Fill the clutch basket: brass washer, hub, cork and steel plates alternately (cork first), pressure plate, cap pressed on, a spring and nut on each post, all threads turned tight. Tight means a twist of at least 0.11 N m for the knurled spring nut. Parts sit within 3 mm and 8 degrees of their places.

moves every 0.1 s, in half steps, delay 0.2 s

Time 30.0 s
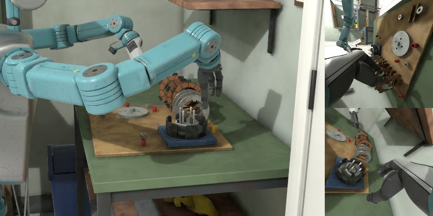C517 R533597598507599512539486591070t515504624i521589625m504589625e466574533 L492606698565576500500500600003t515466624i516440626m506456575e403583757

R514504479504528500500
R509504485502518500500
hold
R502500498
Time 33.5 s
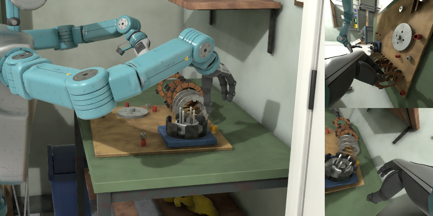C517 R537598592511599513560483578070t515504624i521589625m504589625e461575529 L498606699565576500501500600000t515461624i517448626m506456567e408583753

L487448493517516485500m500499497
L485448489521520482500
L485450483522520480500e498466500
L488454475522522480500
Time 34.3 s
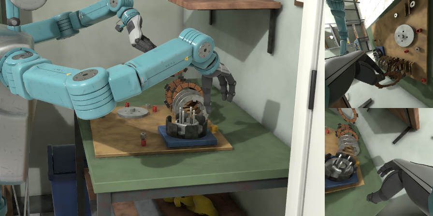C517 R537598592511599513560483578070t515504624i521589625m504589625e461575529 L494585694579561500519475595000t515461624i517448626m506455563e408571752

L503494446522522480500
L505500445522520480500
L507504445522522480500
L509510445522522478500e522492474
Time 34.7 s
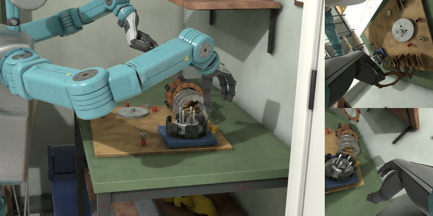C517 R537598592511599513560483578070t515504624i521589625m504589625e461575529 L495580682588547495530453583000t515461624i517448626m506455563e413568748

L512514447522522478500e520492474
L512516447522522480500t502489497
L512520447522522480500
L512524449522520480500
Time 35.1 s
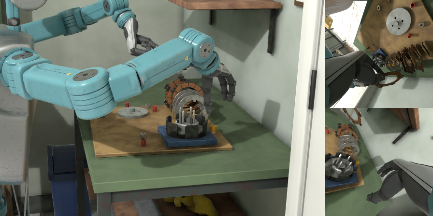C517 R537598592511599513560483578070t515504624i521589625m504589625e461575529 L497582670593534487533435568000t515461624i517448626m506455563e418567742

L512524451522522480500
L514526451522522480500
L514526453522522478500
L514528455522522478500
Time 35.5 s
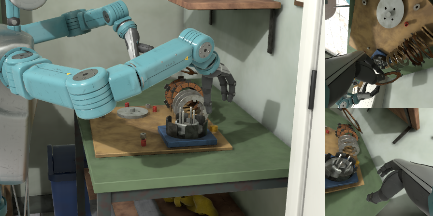C517 R537598592511599513560483578070t515504624i521589625m504589625e461575529 L499586658594523476532420550000t515461624i517447626m506455563e422567735

L514528455522520480500
L514530455522520480500t503489496
L514532455524522480500e515500467
L516534456522522478500
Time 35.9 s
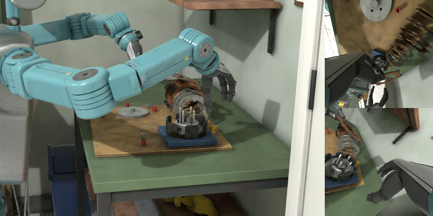C517 R537598592511599513560483578070t515504624i521589625m504589625e461575529 L503591647592513464525408531000t515461624i517447626m506455563e427569728

L515534459522522478500
L515538463522522480500
L513538465523520482500
L510530475517514485500
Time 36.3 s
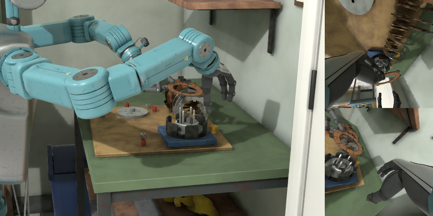C517 R537598592511599513560483578070t515504624i521589625m504589625e461575529 L506598637587506451513402511000t515461624i517447626m506455563e430570721

L505520488509510491500e505518490
L502510496504504496500e502516498
Le502506500
L500498500500500500500
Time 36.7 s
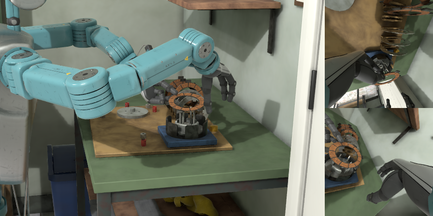C517 R537598592511599513560483578070t515504624i521589625m504589625e461575529 L508605631581503442503400498000t515461624i517447626m506455563e432573717

hold
L500498500
hold
hold
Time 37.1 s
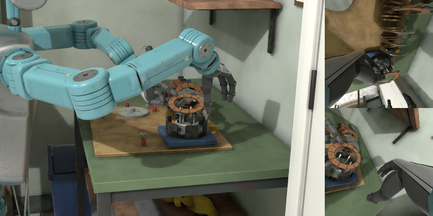C517 R537598592511599513560483578070t515504624i521589625m504589625e461575529 L508605631581503441502400497000t515461624i517447626m506455563e432574717

hold
L498506498490496503500
L498512498482492505500
L500518498479492508500
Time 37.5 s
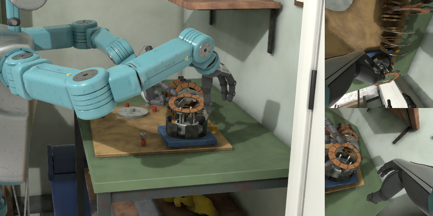C517 R537598592511599513560483578070t515504624i521589625m504589625e461575529 L508605631581503441502400497000t515461624i517447626m506455563e432574716

L500524498481492508500
L500534498489494507500
L500538500
L500536500502500504500t504489496i501510496
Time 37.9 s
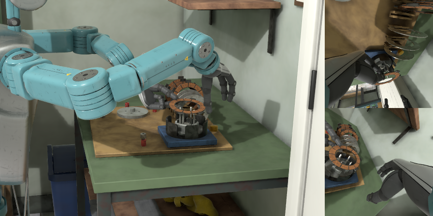C517 R537598592511599513560483578070t515504624i521589625m504589625e461575529 L508608631584500445507401510000t515461624i517447626m506455563e432580717

L500528500506500505500
L500524500508500505500e501508490
L500520500506500505500e501512490
L500516498504500506500e501514492
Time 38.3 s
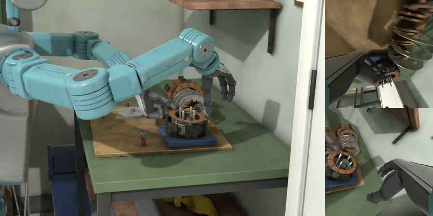C517 R537598592511599513560483578070t515504624i521589625m504589625e461575529 L508616631585503447511401511000t516461624i516448625m506455563e432583716

L500512500504500506500e501514492
L500506500
hold
hold
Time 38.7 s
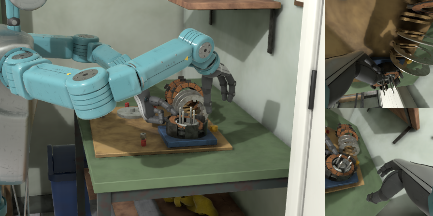C517 R537598592511599513560483578070t515504624i521589625m504589625e461575529 L508620631584509447515401507000t516461624i516448625m506455563e432586715

hold
L500498500t501494498i501505498
L500496500t499500500i500501500
L498496502t500501500i500499500
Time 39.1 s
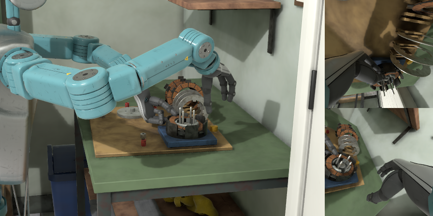C517 R537598592511599513560483578070t515504624i521589625m504589625e461575529 L508621630584510447515401506000t516461624i516448625m506455563e432587714

L496498504t501502500i500499500
L493500507t501502500i500498500
L489500511t501502500i500497500
L487502517
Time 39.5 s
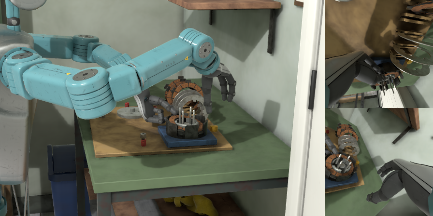C517 R537598592511599513560483578070t515504624i521589625m504589625e461575529 L507620631584509447515401506000t516463625i516446626m506455563e432586715

L485502517t500500499
L485500515
L489496513500498500500m500500501
L495494508496494504500t499500501i499499500m500500502
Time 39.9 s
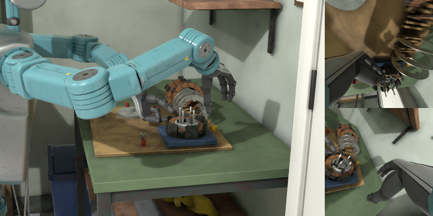C517 R537598592511599513560483578070t515504624i521589625m504589625e461575529 L505620634584509447515401506001t517465624i516443626m506455563e431587719

L498494502491490509500m500501507
L498494498483482511500m500501504
L498492498477478516500t499500500m500501507
L500490498475476518500m500500505
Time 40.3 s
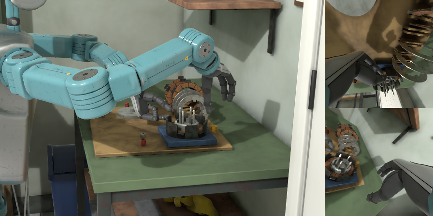C517 R537598592511599513560483578070t515504624i521589625m504589625e461575529 L503619636586510450518402510001t516464625i516442626m506455565e430587721

L502490500475474518500m500500505
L500492500477474518500
L500490500477476518500
L502488502475476516500m500500501
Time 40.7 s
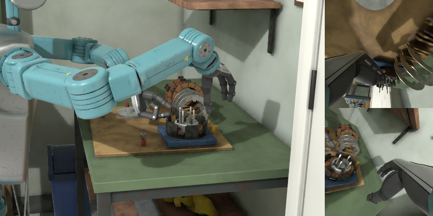C517 R537598592511599513560483578070t515504624i521589625m504589625e461575529 L503617636592514464526409531000t515464625i516442626m506456573e430589719

L502490502475476516500e504486498
L502492502477474518500e506464499
L502490502477474518500e504456500
L502490502475476518500e502468500
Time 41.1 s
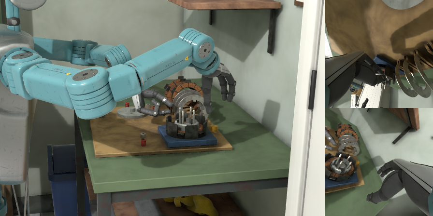C517 R537598592511599513560483578070t515504624i521589625m504589625e461575529 L504616637595521477530418549000t515464625i516442626m506456574e431590718

L504490504475476518500e502484500
L504492504475476518500e502482500
L504490504477476518500e502482498
L502490504477476518500e500486498
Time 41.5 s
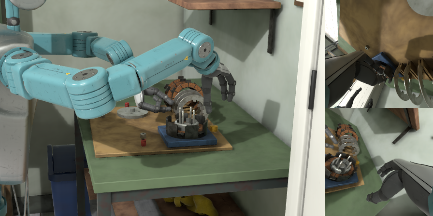C517 R536598592511599513560483578070t515504624i521589625m504589625e461575529 L504614638594532492528435570000t515464625i516442626m506456574e432583718

L504490504475474518500e500482500
L506490505475474516500e500486500
L504492506477476518500e500496500
L504490506477476518500e500486500
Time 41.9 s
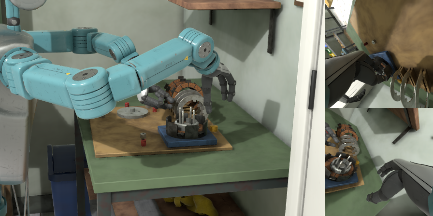C517 R537598592511599513560483578070t515504624i521589625m504589625e461575529 L505612639590544502522452585000t515464625i516442626m506456574e432579718

L504492506477476518500e500484500
L504492506475476516500e500494500
L504490506475474516500e498500502
L505492508475474518500e500488500
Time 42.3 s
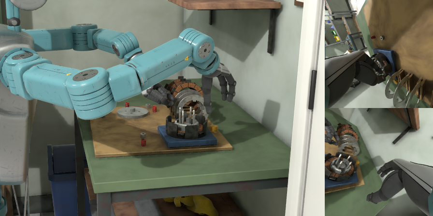C517 R537598592511599513560483578070t515504624i521589625m504589625e461575529 L506611641583555509512468594000t515464625i516442626m506456574e432576718

L506492505477476518500e500484500
L507490507477476518500e500494500
L504492506477476516500e500502500
L504494506483482511500e498498502
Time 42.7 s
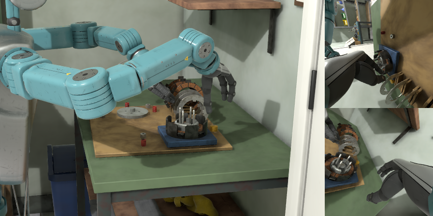C517 R537598592511599513560483578070t515504624i521589625m504589625e461575529 L506610642571569513494488599000t515464625i516442626m506456574e432574718

L502496504489490507500
L502498502494496504500
hold
hold
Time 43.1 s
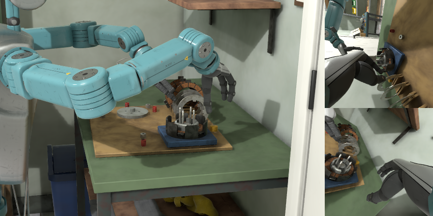C517 R537598592511599513560483578070t515504624i521589625m504589625e461575529 L507608643562577512481500598000t515464625i516442626m506456574e431574718

hold
hold
L512510503500500502500t500502500i500498500
L524518504501500506500
L526522504
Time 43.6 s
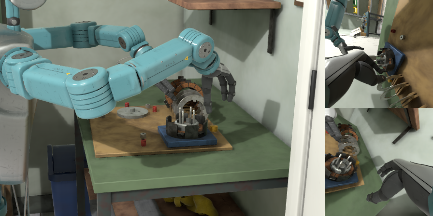C517 R537598592511599513560483578070t515504624i521589625m504589625e461575529 L507608643562578512481500598000t515464625i516442626m506456574e431575718

L522518504500500502500e505506486
L514514505e503502492
L510508503
hold
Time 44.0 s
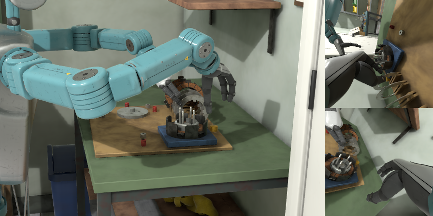C517 R537598592511599513560483578070t515504624i521589625m504589625e461575529 L512613644559580512481500598003t515466625i516440626m506456574e433577715

L502502500
hold
hold
Lt500496500i500504500
Lt500494500i500506500
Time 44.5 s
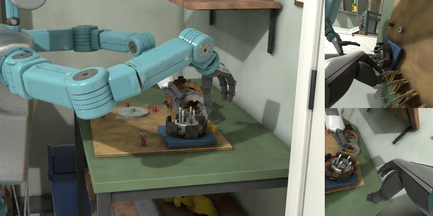C517 R537598592511599513560483578070t515504624i521589625m504589625e461575529 L513614645559580512481500598003t515466625i516440626m506456574e433577714

Lt500494500i501506500
Lt500494500i501506500
Lt500498499i500503499
Lt501494498i501507498m500500499
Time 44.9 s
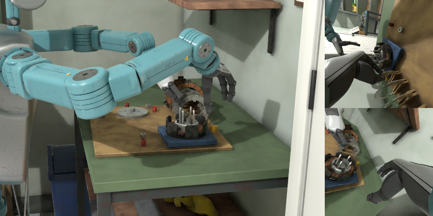C517 R537598592511599513560483578070t515504624i521589625m504589625e461575529 L513614645559580512481500598000t515462625i516445626m506456574e433577714

L500498500t501490496i502510496m500500497
L500494500t502486495i502510496
L500484500t501487495i501509496m500500497
L500470500i501508497m500500497
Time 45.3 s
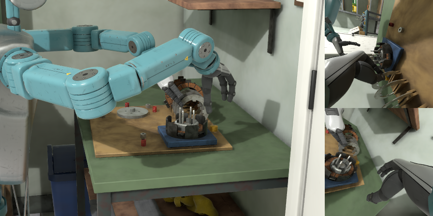C517 R537598592511599513560483578070t515504624i521589625m504589625e461575529 L513614645559580512481500598000t515461625i517450625m506456572e433577714

L502460500500502500500m500500497e500470496
L500460500502504500500e498460496
L498464498506506496500t501487496i501507497m500500497e496464498
L496476496511510491500
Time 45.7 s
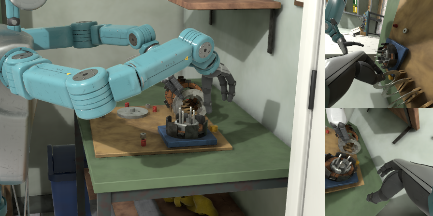C517 R537598592511599513560483578070t515504624i521589625m504589625e461575529 L514607645559580511482499598000t515462625i517450625m506456569e433574713

L492488497517516487500
L492496495521522482500m500500497
L492500495523524482500
L489502493523524482500
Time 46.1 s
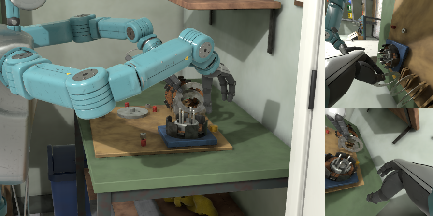C517 R537598592511599513560483578070t515504624i521589625m504589625e461575529 L513602644566574513491491599000t515462625i517451625m506456566e432568713

L491502493523524482500i501506497m500499498
L493502493523522482500
L493502491525522482500
L493502491525524482500
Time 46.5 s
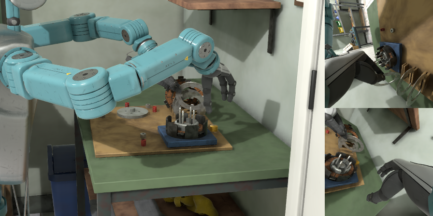C517 R537598592511599513560483578070t515504624i521589625m504589625e461575529 L511602642578562511506474596000t515462625i517451625m506455563e432567714

L493504493523524482500
L495504492523524482500
L495504492523524482500
L495504490523524482500
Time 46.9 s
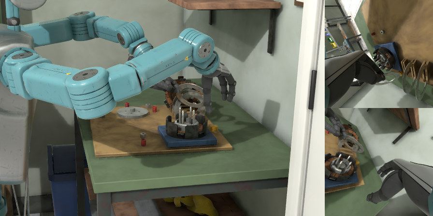C517 R537598592511599513560483578070t515504624i521589625m504589625e461575529 L510603640587548506518456588000t515462625i517451625m506455563e432566714

L495506492522522480500
L497504492522522480500t503486495
L497504492523524482500e500506502
L497504492525524482500e502508500
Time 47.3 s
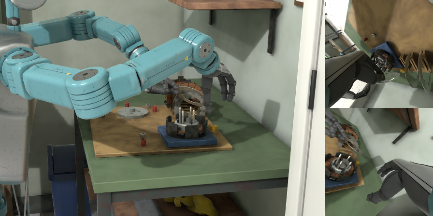C517 R537598592511599513560483578070t515504624i521589625m504589625e461575529 L509603638594535497525439575000t515462625i517451625m506455563e432566714

L498506494525524482500e502514502
L497504492523524482500e502518502
L498504494523522482500e500510502
L499504494523522482500e500508502
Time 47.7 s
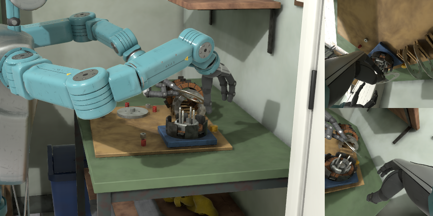C517 R537598592511599513560483578070t515504624i521589625m504589625e461575529 L509604636596524487527425560000t515462625i517451625m506455563e432567714

L499504492523524482500e502518502
L499504492523524482500e502514502
L499502494522524480500e500504502
L499504494522524480500e500514504
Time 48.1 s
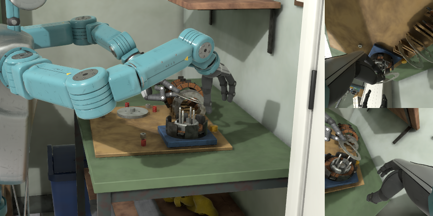C517 R537598592511599513560483578070t515504624i521589625m504589625e461575529 L509604634595514471525411539000t515462625i517451625m506455563e432570715

L501504494523522482500
L501504494525522482500
L501502494524524480500i501505498e500510502
L499504492523524482500e500522504
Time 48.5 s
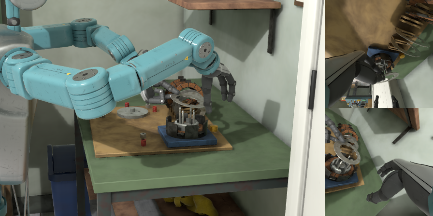C517 R537598592511599513560483578070t515504624i521589625m504589625e461575529 L509605632590507457517403519000t515462625i517451625m506455563e432572715

L501504494521522484500e500512502
L502502496517516487500
L500500496511510491500
L500500498
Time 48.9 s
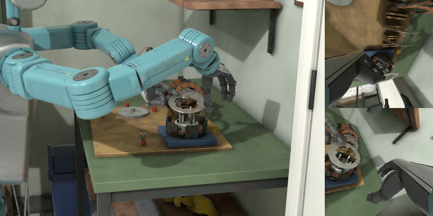C517 R537598592511599513560483578070t515504624i521589625m504589625e461575529 L509605630582504443505400501000t515462625i517450625m506455563e432574715

hold
hold
Lt504485495
hold
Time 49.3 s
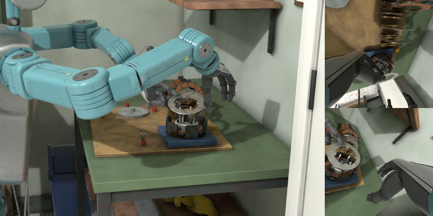C517 R537598592511599513560483578070t515504624i521589625m504589625e461575529 L509605630580504441502400497000t515462625i517450625m506455563e432574715

hold
L500504500490496501500
L500508500480492504500
L500512500472490506500
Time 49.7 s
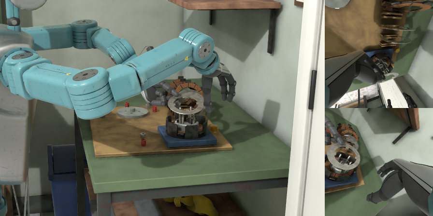C517 R537598592511599513560483578070t515504624i521589625m504589625e461575529 L509605630581503441503400498000t515462625i517450625m506455563e432574715

L498516498470488506500
L498526500478490506500
L500536500490496505500
L500538500498498504500
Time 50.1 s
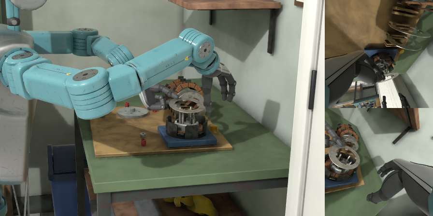C517 R537598592511599513560483578070t515504624i521589625m504589625e461575529 L508608630585496448507402518000t515462625i517450625m506455563e432581717

L500536500502500504500
L500530500506500503500
L500522500506500505500
L500516498506500505500
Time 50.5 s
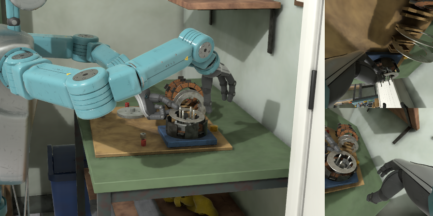C517 R537598592511599513560483578070t515504624i521589625m504589625e461575529 L509616630586499449510402519000t515462625i517450625m506455563e432586717

L500514500504500504500e501510492
L500508500502500502500e500512496
Le500506498
hold
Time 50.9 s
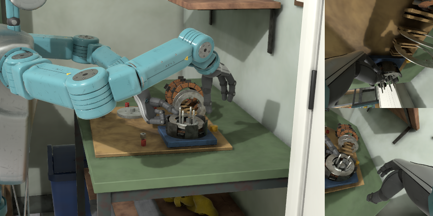C517 R537598592511599513560483578070t515504624i521589625m504589625e461575529 L509620630586503449513402515000t515462625i517450625m506455563e432587715

hold
L500498500t502492498i500503499
Lt501500500i500499500
L498496502t500501500
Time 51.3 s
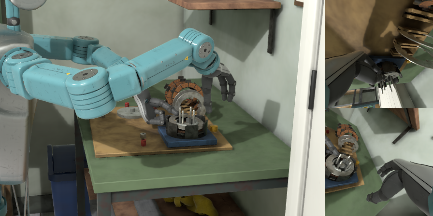C517 R537598592511599513560483578070t515504624i521589625m504589625e461575529 L509620630586503449513402515000t515462625i517450625m506455563e432588715

L496496504t500501500i500498501
L493498511t500501499i499497501
L489500513t500501499i499496501
L487502515t500505499i498488501m500501504
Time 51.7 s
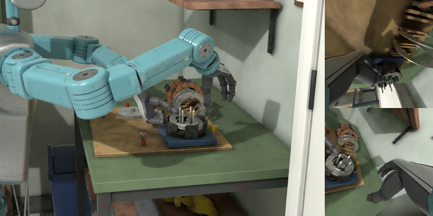C517 R537598592511599513560483578070t515504624i521589625m504589625e461575529 L508620630586503449513402515000t515465625i517450625m506455563e432587715

L487502517t501503500i499490501m500501506
L487500515t501500500i499494500m500500506
L487498513t500497500i500498499m500500506
L489494513496494504500i500498499m500500505
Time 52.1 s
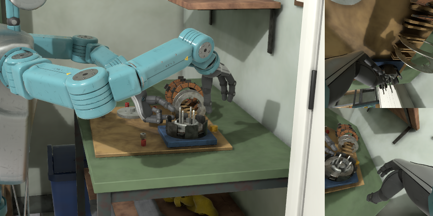C517 R537598592511599513560483578070t515504624i521589625m504589625e461575529 L505620634586503449513402515003t515468624i516443627m506456567e431588719

L491492513491490509500i500497499m500501504
L490492519483484513500m500500503
L488490525477480516500
L490488527477476516500
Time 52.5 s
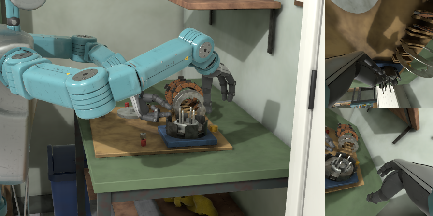C517 R537598592511599513560483578070t515504624i521589625m504589625e461575529 L503619637588505453516403520000t515465624i516445626m506457573e429588723

L490490527477476518500
L492490529477478518500
L493488531477478518500
L492488529477476518500
